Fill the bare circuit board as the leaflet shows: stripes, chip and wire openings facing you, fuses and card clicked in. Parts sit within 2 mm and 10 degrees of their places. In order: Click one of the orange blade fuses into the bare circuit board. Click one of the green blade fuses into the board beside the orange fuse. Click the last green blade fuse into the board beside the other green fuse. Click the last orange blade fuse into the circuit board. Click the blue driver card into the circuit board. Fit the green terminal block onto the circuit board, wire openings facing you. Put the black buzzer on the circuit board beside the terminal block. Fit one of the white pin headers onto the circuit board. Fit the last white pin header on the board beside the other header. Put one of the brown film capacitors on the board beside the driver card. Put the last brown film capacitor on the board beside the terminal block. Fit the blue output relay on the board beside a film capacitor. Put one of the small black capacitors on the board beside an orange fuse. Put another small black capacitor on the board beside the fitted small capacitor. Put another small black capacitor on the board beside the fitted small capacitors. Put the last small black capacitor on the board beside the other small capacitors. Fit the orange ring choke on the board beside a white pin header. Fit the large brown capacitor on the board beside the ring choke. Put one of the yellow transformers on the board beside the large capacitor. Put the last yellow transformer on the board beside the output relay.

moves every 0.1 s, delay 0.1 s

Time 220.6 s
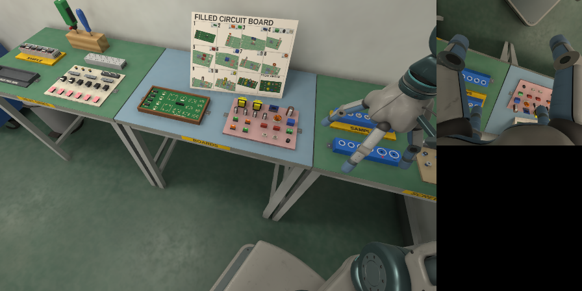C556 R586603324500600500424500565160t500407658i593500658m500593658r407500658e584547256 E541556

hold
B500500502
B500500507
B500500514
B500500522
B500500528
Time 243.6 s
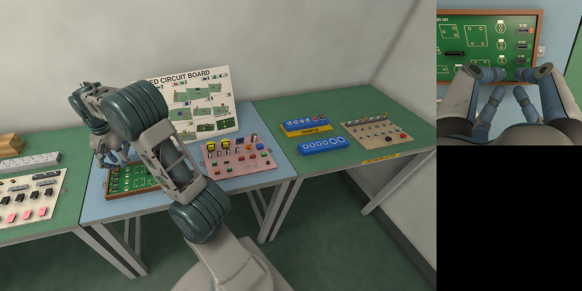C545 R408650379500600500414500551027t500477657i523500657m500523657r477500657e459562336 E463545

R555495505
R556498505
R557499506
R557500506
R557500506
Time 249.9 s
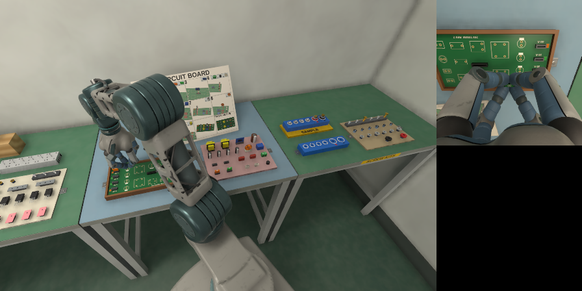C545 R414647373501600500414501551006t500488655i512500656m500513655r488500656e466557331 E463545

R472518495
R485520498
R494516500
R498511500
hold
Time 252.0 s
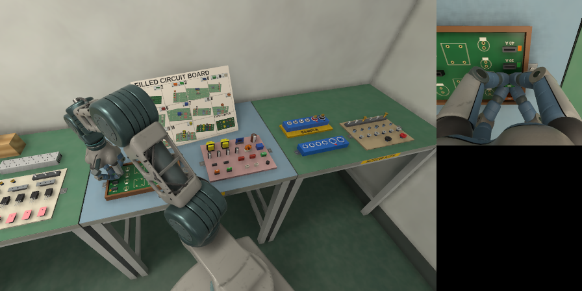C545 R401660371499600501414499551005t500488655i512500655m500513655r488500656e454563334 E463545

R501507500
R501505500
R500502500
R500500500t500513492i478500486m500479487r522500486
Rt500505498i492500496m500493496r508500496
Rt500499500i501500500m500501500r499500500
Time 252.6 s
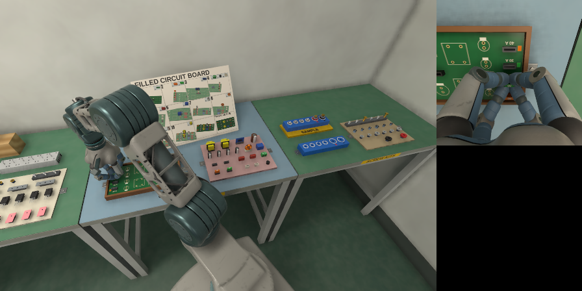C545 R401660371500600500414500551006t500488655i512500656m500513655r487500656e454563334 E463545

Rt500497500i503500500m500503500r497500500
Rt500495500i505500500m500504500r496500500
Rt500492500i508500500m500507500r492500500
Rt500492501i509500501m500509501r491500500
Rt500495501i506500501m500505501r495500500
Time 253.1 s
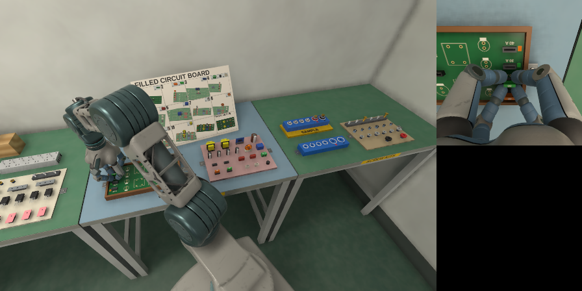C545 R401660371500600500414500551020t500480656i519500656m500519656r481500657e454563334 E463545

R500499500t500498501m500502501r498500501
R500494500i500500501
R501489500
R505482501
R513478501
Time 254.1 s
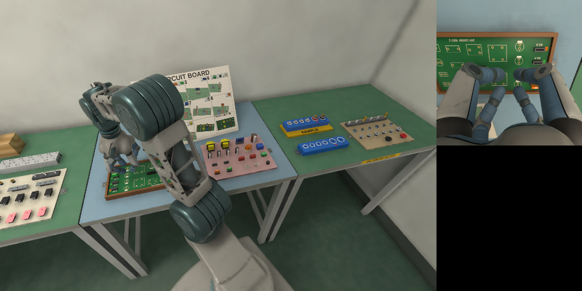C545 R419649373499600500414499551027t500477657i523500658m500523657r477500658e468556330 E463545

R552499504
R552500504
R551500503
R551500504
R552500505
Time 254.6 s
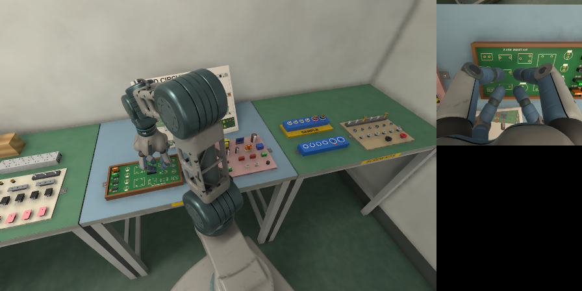C545 R447648375499600500414499551027t500477657i523500658m500523657r477500658e488551326 E463545

R552500504
R551500504
R551500504
R551500504
R552500504
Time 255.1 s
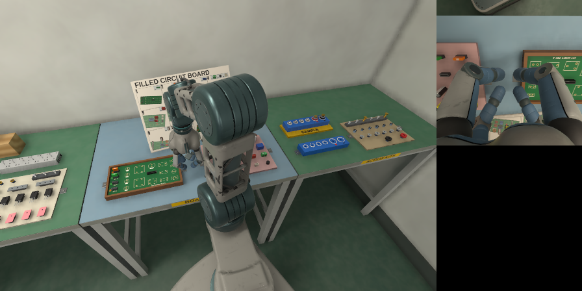C545 R474648377499600500414499551027t500477657i523500658m500523657r477500658e503550321 E463545

R552500504
R550500504
R548500503
R541499503
R534500503
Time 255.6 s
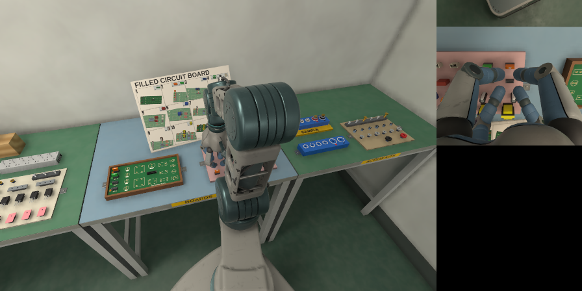C545 R500648379499600500414499551027t500477657i523500658m500523657r477500658e515550316 E463545

R525500502
R517500501
R509500500
hold
hold
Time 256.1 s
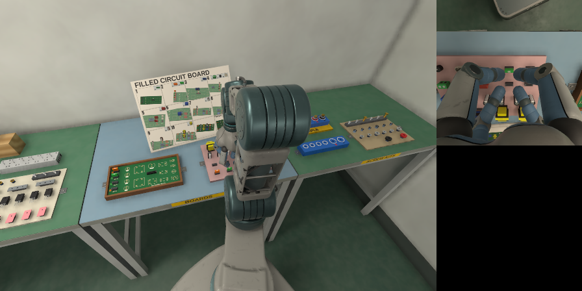C545 R510648379500600500414500551027t500477657i523500658m500523657r477500658e519550316 E463545

hold
R499507501
R498514501
R499518500
R500518500
R500517499
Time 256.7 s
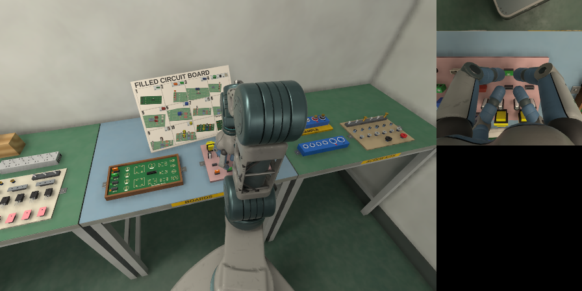C545 R510653380500600500414500551027t500477657i523500658m500523657r477500658e518550319 E463545

R500514500
R500510500
R500507500
R500504500
hold
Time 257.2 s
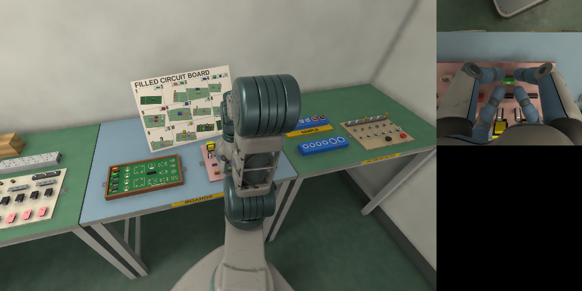C545 R510660380500600500414500551027t500477657i523500658m500523657r477500658e517550324 E463545

R500500500
Rt500504501i494500500m500496501r505500500
hold
Rt500505500i494500500m500496500r505500500
Rt500506500i494500500m500494500r505500500
Rt500506500i494500500m500494500r505500500
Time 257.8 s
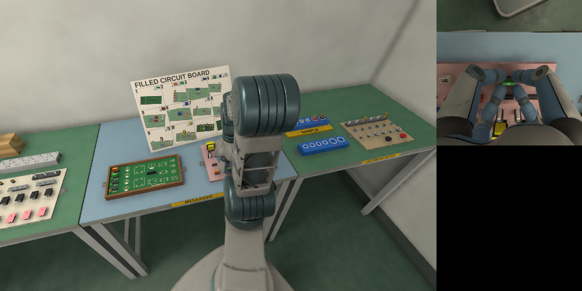C545 R510660380500600500414500551020t500481658i517500658m500520658r481500658e517550324 E463545

Rt500505500i494500500m500495500r505500500
Rt500502499i498500499m500498499r502500499
Rt500509495i487500492m500487492r513500492
Rt500516490i475500483m500475484r525500484
Rt500521486i469500477m500468478r532500478
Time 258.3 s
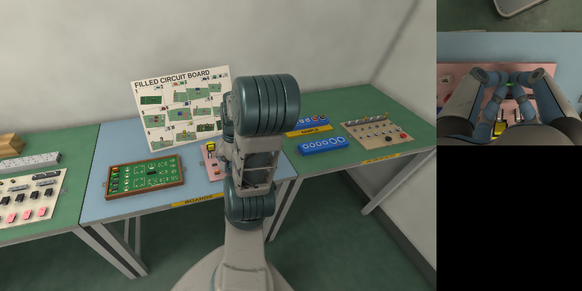C545 R510660380500600500414500551010t500486658i513500658m500515658r485500658e517550324 E463545

Rt500519488i471500479m500470480r530500480
R500494501r529500480
R499487500i472500480
R494480499
R486476498
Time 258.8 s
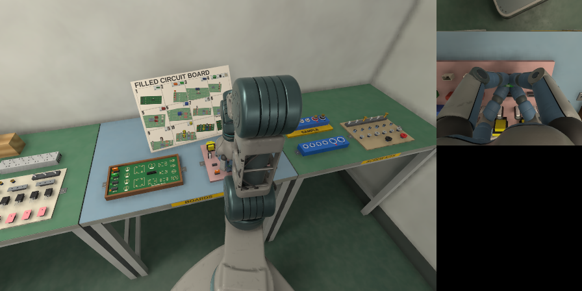C545 R510658380500600500414500551006t500488656i511500656m500513656r487500656e518550322 E463545

R472476496
R460480494
R450487493
R446493492
R444497492
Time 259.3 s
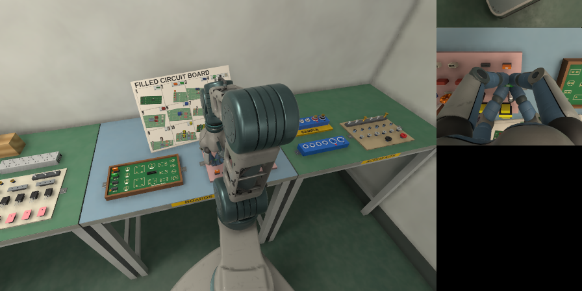C545 R494647377500600500414500551006t500488656i511500656m500513656r487500656e513550315 E463545

R444499492
R444500492
R444500492
R444500492
R444500492
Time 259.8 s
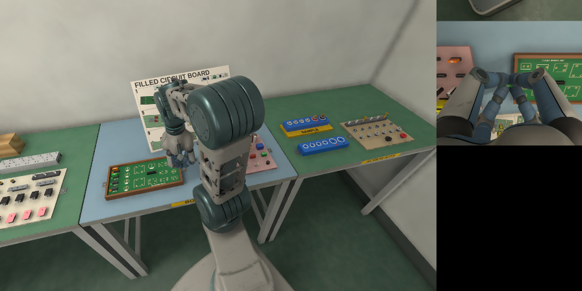C545 R464646373501600500414500551006t500488656i511500656m500513656r487500656e500550319 E463545

R444500493
R444500493i472500481m500470479
R444501492
R444501492
R445502492
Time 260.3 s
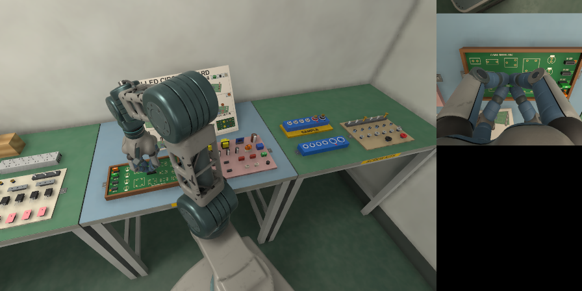C545 R434646369501600500414501551006t500488656i511500656m500513656r487500656e482551324 E463545

R446504492
R450508493
R457513494
R471518497
R485520498
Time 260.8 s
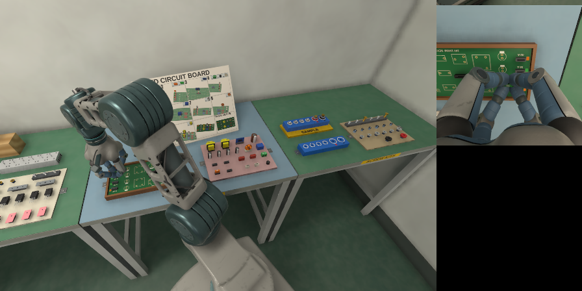C545 R407650365501600500414501551006t500488656i511500656m500513656r487500656e462557328 E463545

R495516500
R499511500
R500505500
hold
hold
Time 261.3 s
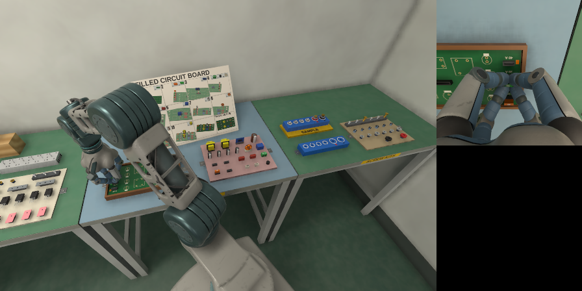C545 R402657364500600500414500551006t500488656i511500656m500513656r487500656e457560329 E463545

R500501500
R499502500
R499502500
R499503500
R500504500
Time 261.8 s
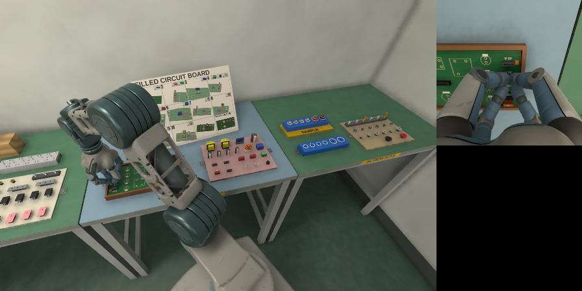C545 R402658364500600500414500551006t500488656i511500656m500513656r487500656e456560330 E463545

R501505500t500517490i473501481r529501479
R501509500
R501511500
R502513499i473501481r529501480
R502515499t500518489i472500480m500471480
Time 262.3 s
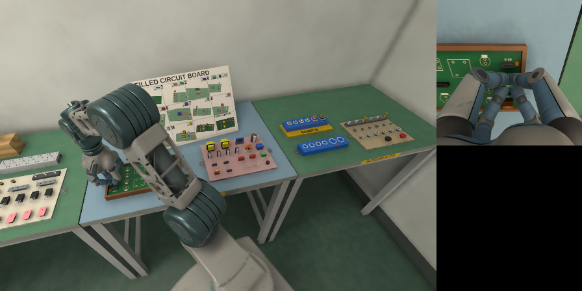C545 R402659365499600501414499551006t500488656i511500656m500513656r488500656e456560330 E463545

hold
R502510500
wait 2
R501507500
R501505500
R500503500
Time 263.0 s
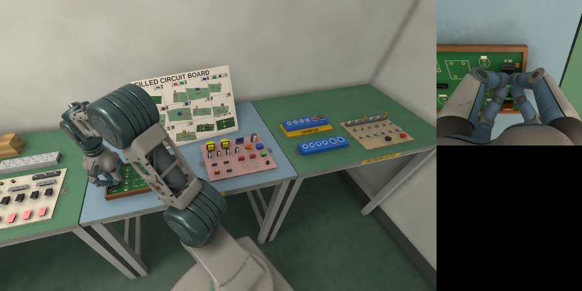C545 R402660364499600501414499550005t500488656i511500656m500513656r487500656e455561330 E463545

R500501500t500514492i478500486m500478486r522500486
R500500500t500505498i492500496m500492496r508500496
Rt500499500i501500500m500501500r499500500
Rt500497500i503500500m500503500r497500500
Rt500495499i505500499m500505499r496500499
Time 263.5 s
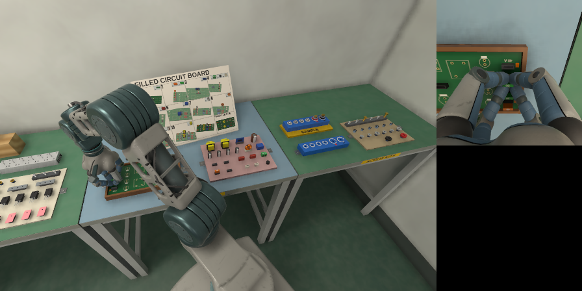C545 R402660364500600500414500551009t500486656i513500657m500515657r485500657e456561330 E463545

Rt500492500i510500500m500508500r492500500
Rt500491501i510500501m500507501r491500501
Rt500494501i507500501r494500501
R500499501t500498501i502500501r498500501
R500494500i501500501
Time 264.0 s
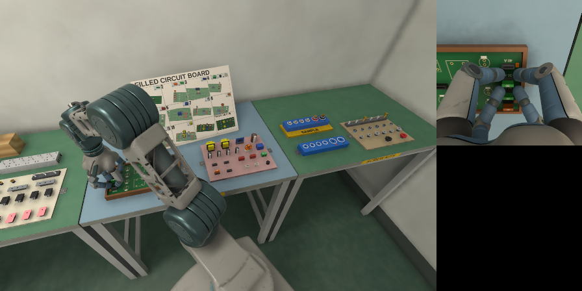C545 R402660364500600500414500551027t500477657i522500657m500522657r476500657e456561330 E463545

R501488500
R507481501
R515478502
R530480504
R543485505
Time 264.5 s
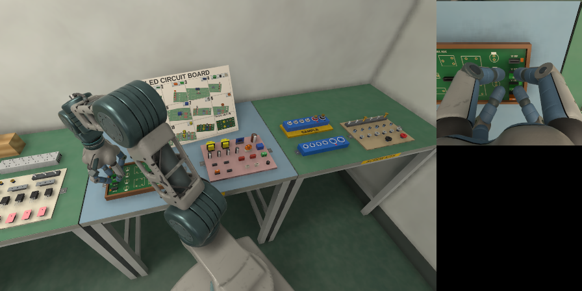C545 R406652365500600500414500551027t500477657i523500658m500523657r477500658e460558328 E463545

R552490507
R555495507
R556498507
R557499507
R557500507
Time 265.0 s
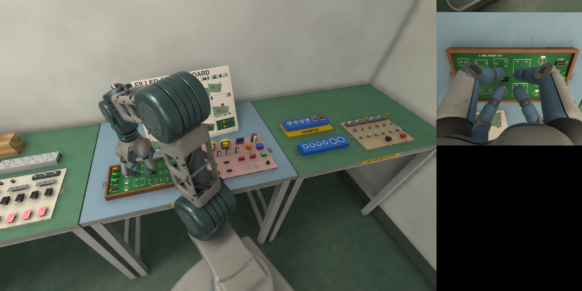C545 R434648368499600500414499551027t500477657i523500658m500523657r477500658e480552325 E463545

R556500507
R556500507
R556500507
R556500508
R556500508
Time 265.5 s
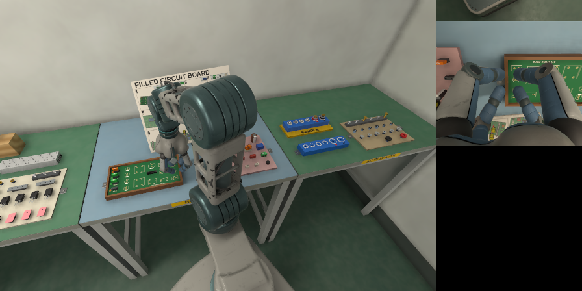C545 R464648372499600500414499551027t500477657i523500658m500523657r477500658e499550319 E463545

R555500507
R553500506
R546500506
R537500505
R527500503
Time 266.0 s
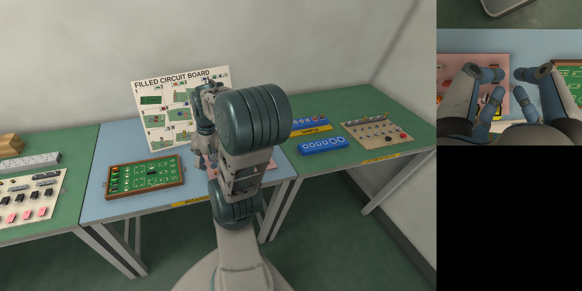C545 R491648376499600500414499551027t500477657i523500658m500523657r477500658e511550315 E463545

R519500502
R510500502
hold
hold
hold
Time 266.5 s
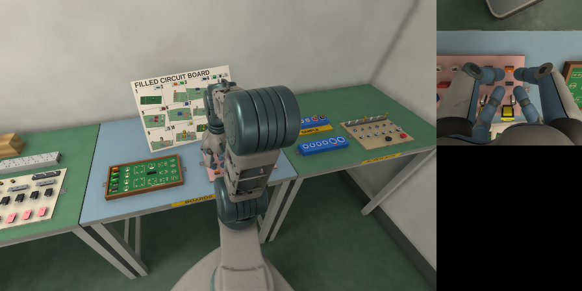C545 R498648377500600500414500551027t500477657i523500658m500523657r477500658e515550314 E463545

R499507499
R499515499
R499519499
R499518500
R500516500
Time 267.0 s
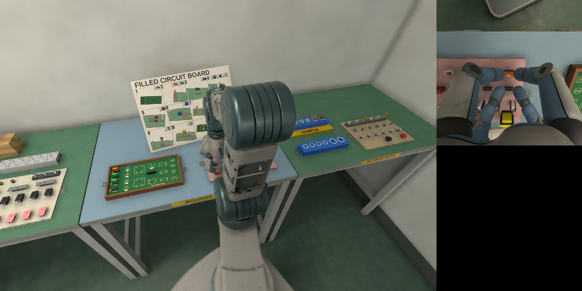C545 R498654376500600500414500551027t500477657i523500658m500523657r477500658e514550317 E463545

R500514500
R500510500
R500507500
R500504500
R500502500
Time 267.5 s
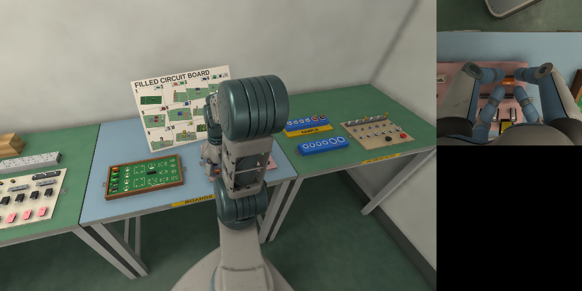C545 R498660376500600500414500551027t500477657i523500658m500523657r477500658e512550322 E463545

R500501500
hold
hold
Rt500504500i494500500m500496500r505500500
hold
Rt500504500i494500500m500496500r505500500
